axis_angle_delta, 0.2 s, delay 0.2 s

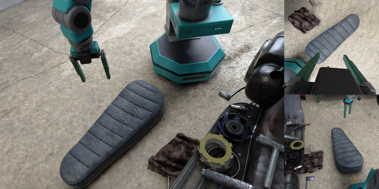R 498 -483 446, 0 0 -100, 0 -100 0, 80. Camera 983 -321 915, -63 0 -78, 9 99 -8

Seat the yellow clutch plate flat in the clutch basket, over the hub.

position: 0.4 0.8 -0.1; rotation: 0.04 0.06 -1.00 1.5
